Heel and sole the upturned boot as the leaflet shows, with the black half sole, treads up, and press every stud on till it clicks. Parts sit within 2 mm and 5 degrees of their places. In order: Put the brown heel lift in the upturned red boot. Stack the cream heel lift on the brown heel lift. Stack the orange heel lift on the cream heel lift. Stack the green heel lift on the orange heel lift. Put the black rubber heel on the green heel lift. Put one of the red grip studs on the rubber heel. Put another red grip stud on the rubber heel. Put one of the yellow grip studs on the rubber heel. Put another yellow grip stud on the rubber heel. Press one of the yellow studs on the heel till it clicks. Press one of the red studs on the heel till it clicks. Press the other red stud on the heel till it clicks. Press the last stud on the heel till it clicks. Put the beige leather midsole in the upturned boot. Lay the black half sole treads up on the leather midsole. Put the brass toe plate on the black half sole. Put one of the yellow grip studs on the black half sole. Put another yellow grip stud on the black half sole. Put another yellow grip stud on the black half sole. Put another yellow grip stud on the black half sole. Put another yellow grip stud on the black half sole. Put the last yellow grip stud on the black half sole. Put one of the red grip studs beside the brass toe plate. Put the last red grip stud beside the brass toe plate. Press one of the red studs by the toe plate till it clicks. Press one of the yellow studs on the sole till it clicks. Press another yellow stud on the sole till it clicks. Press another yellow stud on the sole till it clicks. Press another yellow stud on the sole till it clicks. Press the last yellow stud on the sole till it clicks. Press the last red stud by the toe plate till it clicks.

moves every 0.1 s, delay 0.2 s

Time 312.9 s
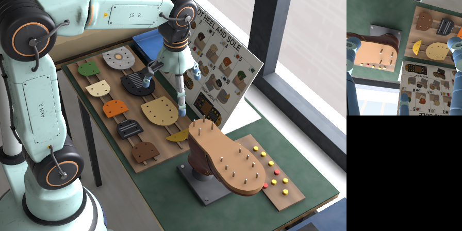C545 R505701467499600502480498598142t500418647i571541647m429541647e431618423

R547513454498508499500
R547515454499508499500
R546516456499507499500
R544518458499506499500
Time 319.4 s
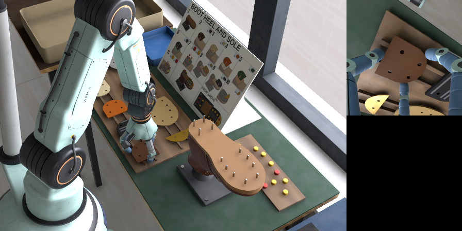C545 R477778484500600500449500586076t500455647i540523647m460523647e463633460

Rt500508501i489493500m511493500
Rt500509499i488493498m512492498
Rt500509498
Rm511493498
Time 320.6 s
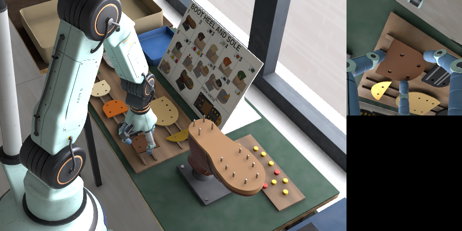C545 R477766483500600500449500586069t500458646i537522646m464521646e457627451

R518436493
R525440491
R535445488
R544452485
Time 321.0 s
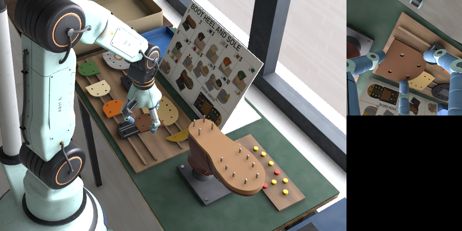C545 R482739481500600501449500586069t500458645i537522646m464521646e442619431

R552464482
R558475480
R558491480
R552504482i491491498m511494497
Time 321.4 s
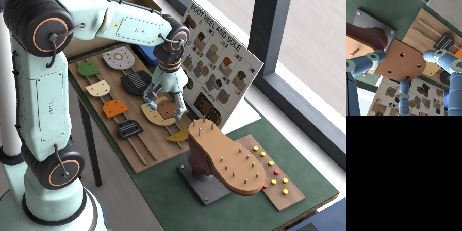C545 R502720474500600501449499586069t500458645i537522646m464521646e438618427

R537513487
R522517493499499499500
R510512497
hold
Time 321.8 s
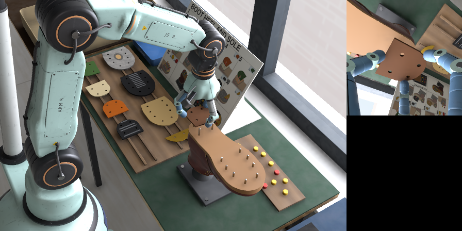C545 R520722468499600501449499586069t500458645i537522646m464521646e449621434

hold
hold
R500501497508501495500
R499502495514502492500t500509499i489492498m510492497
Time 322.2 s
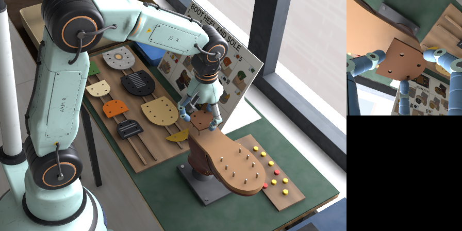C545 R522724467500600500448500586069t500457645i537521646m464521646e451621435

R497501495510502494500
R499501499
R501503501501500500500
R501505500
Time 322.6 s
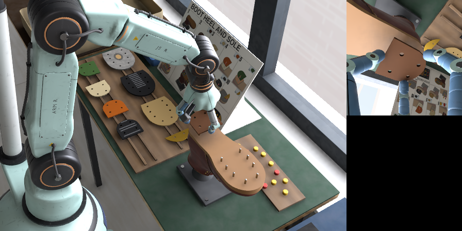C545 R521724466508599514450492586069t500457646i537521646m464520646e446620432

R500506499
R499506500
hold
hold
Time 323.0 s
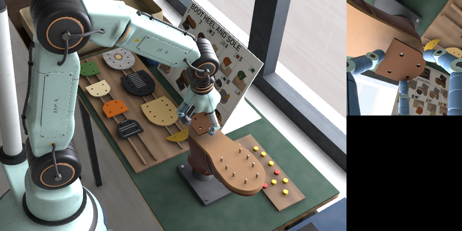C545 R522726466508599514450492586069t500457646i537521646m463520646e446620432

hold
hold
R501504500
R501508500
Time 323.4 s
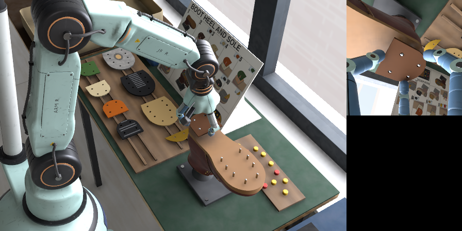C545 R522727466507599514450492586069t500457646i537521646m464521646e447620432

R501509500
R500509500t500507499i492494499m507494499
Rt500502500i497498500m502498500
Rt500499501i501501500m499501501
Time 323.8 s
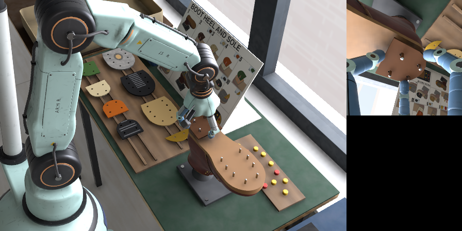C545 R522730466507599514450492586069t500457646i537521646m464521646e448620433

Rt500497501i503501500m497502500
Rt500494501i504502500m495503500
hold
hold
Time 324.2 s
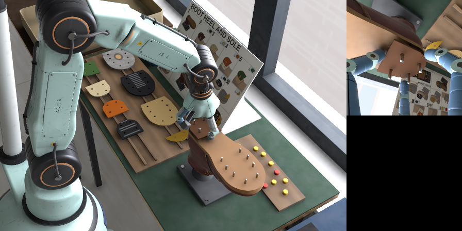C545 R522731466508599514450492586072t500457646i539523647m462522647e449620433

Rt500494500
Rt500493500
hold
Rt500493500
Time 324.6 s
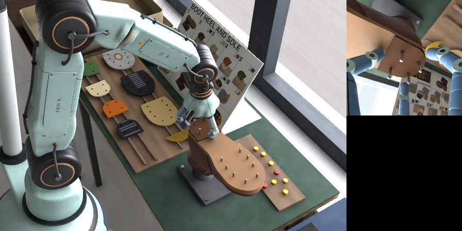C545 R522731466508599514450492586078t500454646i542524647m459524646e449620433

R501502499t500493501
R501500499t500489501i504502500m496502501
R501491499t500488501m496502500
R500481500t500488500m496502500
R495477505t500498500i502501500
R488479512498499501500t500504500
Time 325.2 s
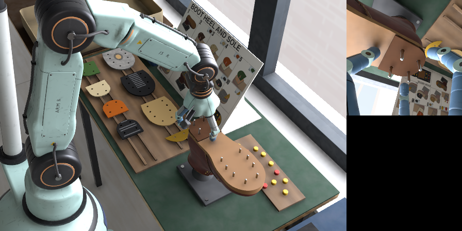C545 R522729466508599514450492586088t500445647i544525647m457525647e448620432

R476486525494495503500t500506500
R466493537491492504500
R459501544491489504500
R455508547493486503500
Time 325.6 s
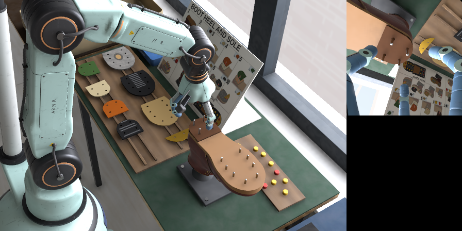C545 R516721472506599510447494585091t500445647i546526647m455526647e443619431

R452512549496484502500
R452515548499483502500
R454517547501483502500
R453519547501484501500
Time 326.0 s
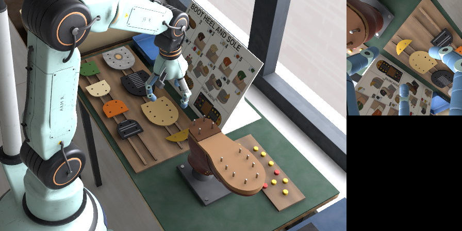C545 R497723491502600499432502573090t500447647i546526647m455526647e445620434

R453521547501484501500
R454522547501484501500
R454524547501484501500
R455525546501483501500
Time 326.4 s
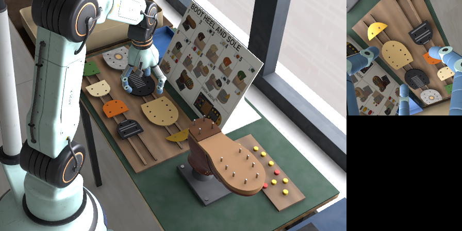C545 R477731511501600499416502555090t500447647i546526647m455526647e447622444

R456527545501484501500
R456529545501484501500
R457531544502484501500
R457534543502484501500
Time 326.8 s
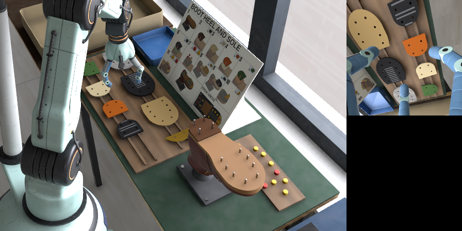C545 R458741531501600499406502533090t500447647i546526647m455526647e447628462

R461536539501486501500
R467538534501489501500
R478534522501494501500
R488527512
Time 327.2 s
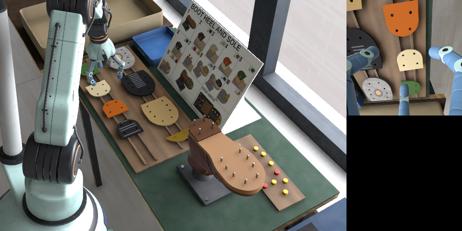C545 R440755549501600499401501511090t500447647i546526647m455526647e441639481

R496515505
hold
hold
hold
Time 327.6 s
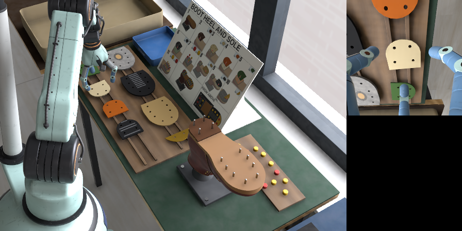C545 R434767556500600500400500506090t500447647i546526647m455526647e438647490

R501508501500499500500
R502517503
R502522503
R501523502
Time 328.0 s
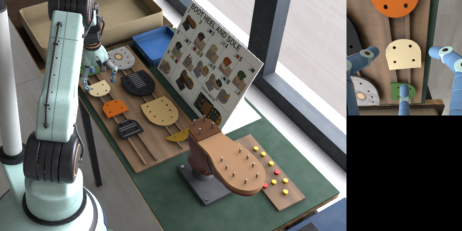C545 R434768556500600500400500505090t500447647i546526647m455526647e438648490

R500519500
R500514500
R500508500
R500503500
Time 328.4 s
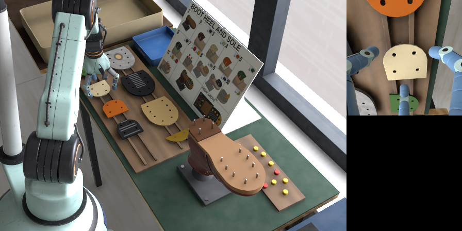C545 R434777557500600500400500505090t500447647i546526647m455526647e439653495

hold
Rt500505500i496498500m504497500
hold
Ri496498500m504497500
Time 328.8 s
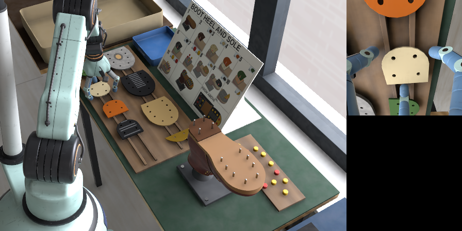C545 R434779557500600500400500505089t500447647i546526647m455526647e439654496

Rt500505500i496498500m504498500
Rt500505500i496498500m505498499
Rt500505499i496498499m505498498
Rt500505497i498499500m502499499
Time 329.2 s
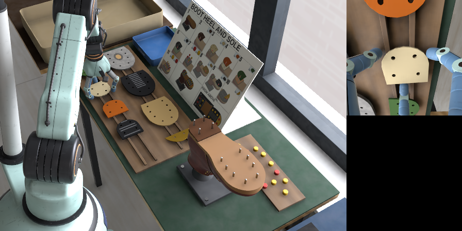C545 R434779557500600500400500505080t500452647i542524647m459523647e439654496

Rt500503500i496498500m503498501
Rt500505500i491495499m508495500
Rt500508500i487492498m513492499
Rt500509499
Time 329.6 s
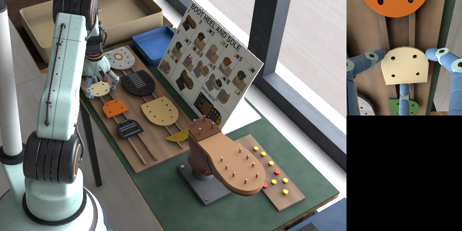C545 R434779557500600500400500505075t500456646i540523647m460523646e439654496

Ri489494498m512494498
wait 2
R500489500i488494498
R501476498500501500500
R505462492500508500500
R511453485500516500500
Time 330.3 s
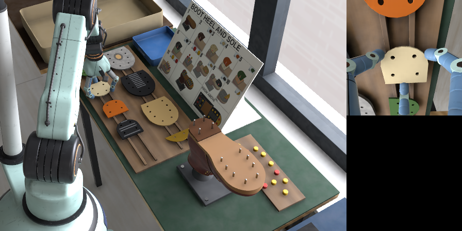C545 R434777557500600500400500505073t500456646i539522647m461522647e439653495

R518451477500527500500
R524455471500535501500
R530460468500540501500
R533464465499542500500
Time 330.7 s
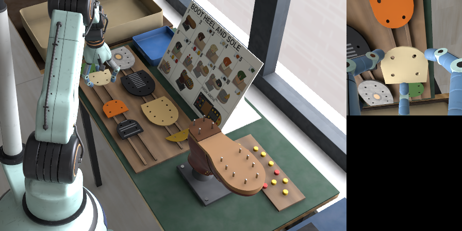C545 R439759551501600501404500528073t500456646i539522647m461522647e441641483

R534469464499542500500
R536472463499542501500
R538475462499543501500
R538477461499542500500
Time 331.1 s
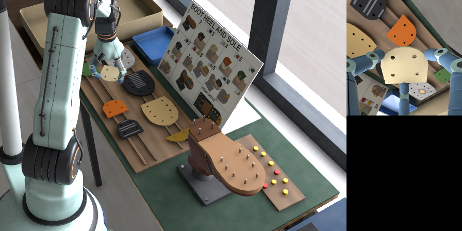C545 R452743536500600501437499578073t500456646i539522647m461522647e445630465

R539479460499543500500
R540481460499542500500
R541483460499542500500
R540484461498542500500
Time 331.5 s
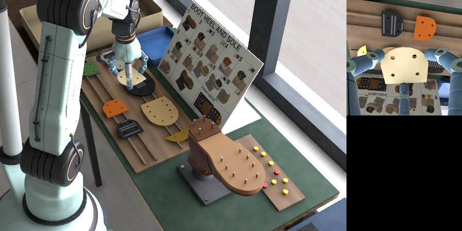C545 R468733520500600501496499600073t500456646i539522647m461522647e447623448

R541486460498542500500
R542488460499542500500
R543489459499542499500
R542490459499542499500
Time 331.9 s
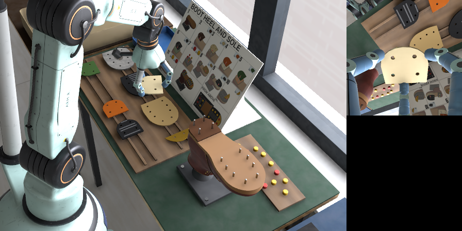C545 R485726503500600500555500583073t500456646i539522647m461522647e446620437

R542493460499542500500
R544495459499541500500
R543499459499534499500
R541503461499527499500
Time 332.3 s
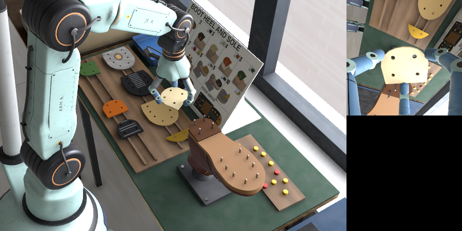C545 R503721485499600500594501535073t500456646i539522647m461522647e445620433

R531508471499516499500
R521511482499507499500i488495498m511493498
R511507491
R503503497
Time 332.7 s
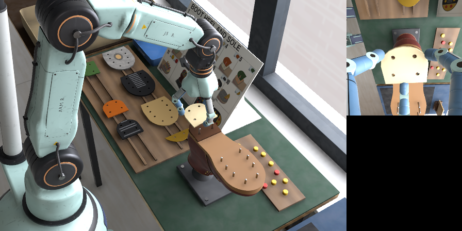C545 R519722469499600500600501495073t500456646i539522647m461522647e450621434

hold
R500500500
hold
R501502500
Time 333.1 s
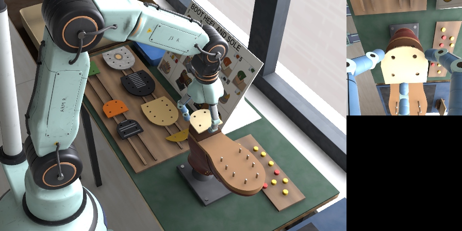C545 R522724467500600500600500493073t500456646i539523647m461522647e452621435

R500504500i489493498
R500505500
R500505501
R500505500
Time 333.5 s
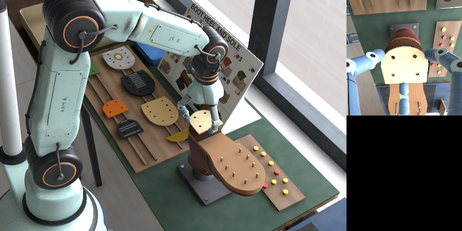C545 R522725467500600500600500493073t500456646i539523647m461522647e452622435

R500505500
R500504500
hold
hold
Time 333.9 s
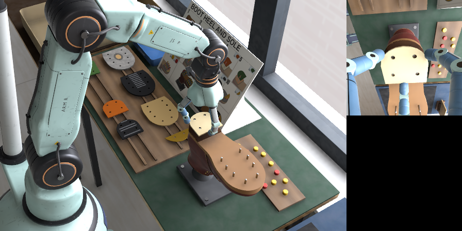C545 R522727467500600500600500494073t500456646i539522647m461522647e453622435

hold
R500504500
R500508500m512494498
R500510500
R500508500t500506499i491495498m509496498
